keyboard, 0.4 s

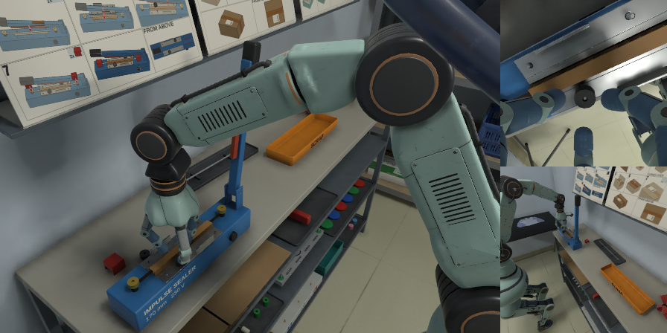R -132 538 505, 0 100 0, 100 0 -3, 36, tips 0 -26 147, 23 13 147, -22 13 147. Base. Camera 1489, 1 57 82, 100 -1 0

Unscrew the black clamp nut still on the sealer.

> d1 f10 x14 thumb 0 5 0 index -3 -2 0 middle 3 -2 0
